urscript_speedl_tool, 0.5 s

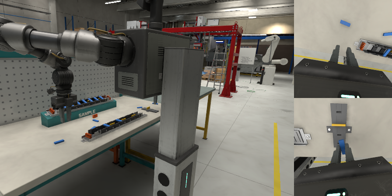R 86 401 1523, 0 100 1, 33 -1 94, 14. L -390 331 867, 0 100 0, 56 0 83, 22. Base. Camera 476, 1 23 97, 100 -4 0

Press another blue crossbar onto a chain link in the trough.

speedl(in_tool([0.062, -0.227, 0.000, -0.02, 0.00, 0.12]), a=5) # right
rq_move(255) # right
speedl(in_tool([0.000, 0.000, 0.000, 0.00, 0.00, 0.00]), a=5) # left
rq_move(203) # left
set_base([0.000, 0.000, 0.000])
